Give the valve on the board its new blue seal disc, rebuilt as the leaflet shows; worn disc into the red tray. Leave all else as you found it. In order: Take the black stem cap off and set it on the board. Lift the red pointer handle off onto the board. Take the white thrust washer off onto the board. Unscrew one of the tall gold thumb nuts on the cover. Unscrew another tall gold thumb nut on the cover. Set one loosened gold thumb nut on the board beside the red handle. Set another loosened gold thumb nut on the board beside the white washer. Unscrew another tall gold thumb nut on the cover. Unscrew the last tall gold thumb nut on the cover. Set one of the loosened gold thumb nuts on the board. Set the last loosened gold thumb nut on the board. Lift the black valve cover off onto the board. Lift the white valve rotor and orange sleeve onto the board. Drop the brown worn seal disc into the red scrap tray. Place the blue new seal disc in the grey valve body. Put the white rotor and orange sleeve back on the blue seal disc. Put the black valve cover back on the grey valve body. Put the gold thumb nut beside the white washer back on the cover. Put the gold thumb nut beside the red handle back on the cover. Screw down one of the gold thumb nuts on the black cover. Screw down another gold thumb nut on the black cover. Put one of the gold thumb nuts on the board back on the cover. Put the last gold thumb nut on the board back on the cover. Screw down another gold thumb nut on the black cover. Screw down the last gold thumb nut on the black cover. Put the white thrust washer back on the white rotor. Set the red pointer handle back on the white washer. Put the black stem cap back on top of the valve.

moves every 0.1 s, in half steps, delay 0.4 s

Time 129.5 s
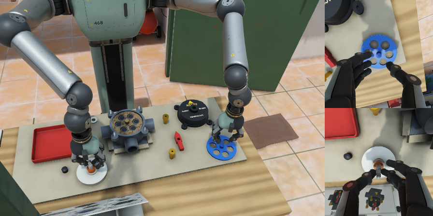C547 R444708381500600500597500523010t500485645i523526647m500512647r477526646e395606430 L572708412500600500597500477034t500527645i523475647m500475647r477475646e567609482

R500462506t500498500i500499500r500499500
R504448511i500498500r500498500
R516444530i500497500r500497500
R532450555i500497500r500497500
R551460582i500497500r500497500e509470511
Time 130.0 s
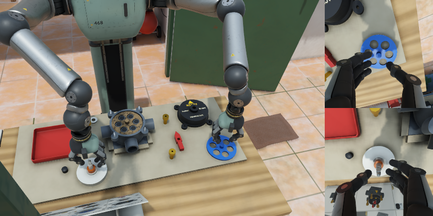C547 R444705381500600500597500523033t500474645i523533647m500524646r477533646e394605430 L572708411500600500597500477034t500527645i523475647m500475647r477475646e567609482

R565472602i500497500r500497500
R572482614i500497500r500497500
R572488614i500497500r500497500
R566492606i500497500r500497500
R558494594e549494505
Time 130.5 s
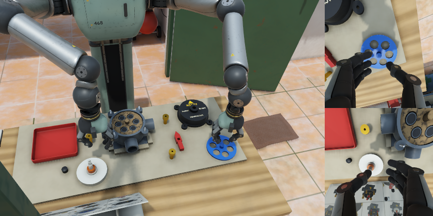C547 R455692397500600499597500523033t500474645i523529647m500525647r477529647e394595433 L572708412500600500597500477034t500527645i523475647m500475647r477475646e567610482

R543496570i500499500e540494506
R526496547500500500500e529500504
R511496523
hold
hold
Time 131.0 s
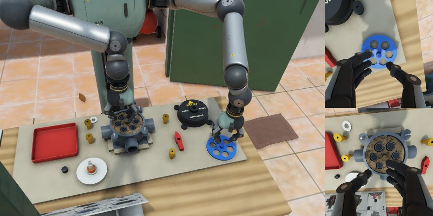C547 R473690423500600499597500523033t500474645i523525647m500525647r477525646e404593435 L572707412500600500597500477034t500527645i523475647m500475647r477475646e567609482

hold
R496508502 L497506503
R496518502 L498516506
R496532502 L498530506
R496540502 L499538504
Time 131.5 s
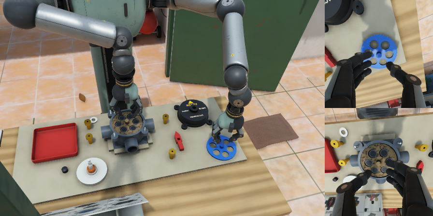C547 R475689426500600500597500523033t500474645i523525647m500525647r477525646e405593435 L572708411500600500597500477034t500527645i523475647m500475647r477475646e567609482

R496540502 L497540503e501542493
R497534500 L497534503
R499524502 L499524504
R497514503 L499512502
R497504503 L497502500
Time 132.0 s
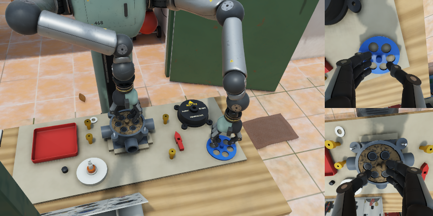C547 R474697426500600500597500523033t500474645i523525647m500525647r477525646e406597433 L572715412500600500597500477034t500527645i523475647m500475647r477475646e567613482

L496498502
hold
hold
hold
hold
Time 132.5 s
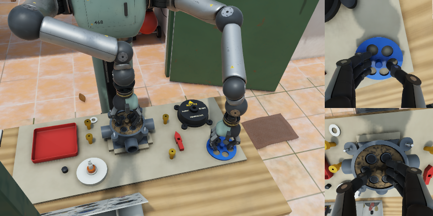C547 R474702426500600500597500523033t500474645i523525647m500525647r477525646e406601432 L572720412500600500597500477034t500527645i523475647m500475647r477475646e567618481

hold
L496496502
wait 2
L497498503
hold
Rt500512500m500487500
hold
Rm500488500
hold
Rt500504500m500491498
Rt500506500m500487496
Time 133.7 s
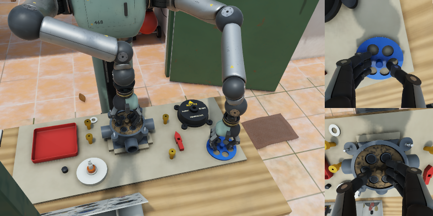C547 R474702426500600500597500523024t500478645i523525647m500520647r477525646e407600432 L572720412500600500597500477034t500527645i523475647m500475647r477475646e567618481

Rt500508499m500484494
Rt500509498m500481492
Rt500510496m500479491
Rt500511495
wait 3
Lt500490500i500501500m500512500
hold
Lt500491500
hold
Lt500496500m500503500
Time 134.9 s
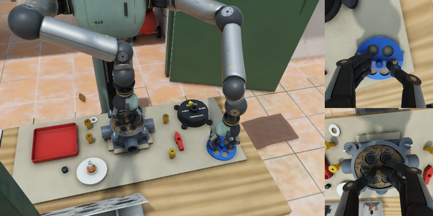C547 R474702426500600500597500523012t500484646i523525647m500515648r477525646e406600432 L572720412500600500597500477034t500526645i523475647m500475647r477475646e567618481

Lt500495499m500504499
Lt500493499m500506498
Lt500492498m500508497
Lt500492497m500509496
Lt500492497m500511495
Lt500492496m500512494
hold
R497498500 L496496502
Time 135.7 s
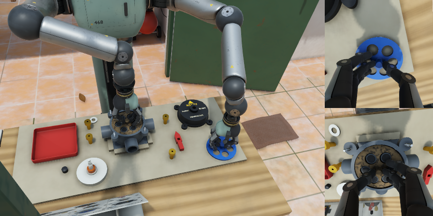C547 R474702426500600500597500523012t500484646i523525647m500515648r477525646e406600432 L572720412500600500597500477013t500516645i523475647m500485647r477475646e567618481

R497490500 L495486503
R496480502 L489474504
R493464502 L471456506500496500500
R486452501 L448440510500492500500
R464452495 L422428513500488500500
R440458492 L398428516500484500500e492462501
R410474484e421480505 L381436518500484500500e478454491
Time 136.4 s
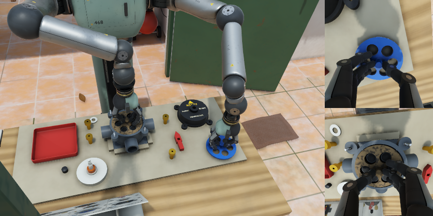C547 R474700426500600500597500523012t500484646i523525647m500514648r477525646e406599433 L571718412500600500597500477013t500516645i523475647m500485646r477475646e568617482

R387490480e404488506 L374444519501484498500e468452485
R378504478e394500508 L370450521500482500500e459452477
R377516479e397512511 L367458521502482501500e453458475
R384528480e405520515 L371464522502482501500e444460470
R387538480e410528517 L370466521500482500500e440468466
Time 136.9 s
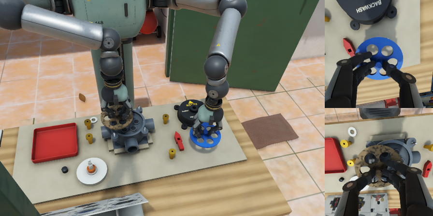C547 R462690424500600499597500523012t500484646i523525647m500514648r477525646e393593434 L549701416500600499599500488013t500516645i523475647m500485646r477475646e568607484

R388546482e415532521 L368474523500482500500e437482463
R390548480e421532523 L367484521502482501500e427480462
R397546481e429532526 L367496521500484503500e420484461
R410538484500500500500e441528525 L375502521499484502500e421500463
R433528492 L395516519500486500500e433516465
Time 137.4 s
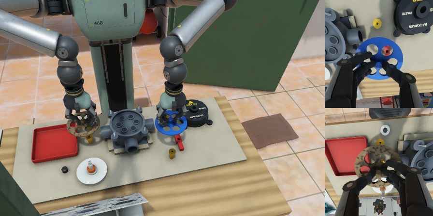C547 R427697417500600500597500523012t500484646i523525647m500514648r477525646e360598439 L510689421501600499600499506013t500516645i523475647m500485646r477475646e552594476

R460516494 L422524516502488501500e444524470
R484506500 L457526510e468522479
R499500502 L483522504499498502500
L497512503
hold
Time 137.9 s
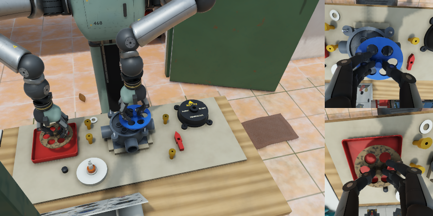C547 R403708413500600500597500523012t500484646i523525647m500514648r477525646e344604445 L477691426502600500598498521013t500516644i523475647m500485646r477475646e533594466

hold
L500498503
hold
hold
L505500504
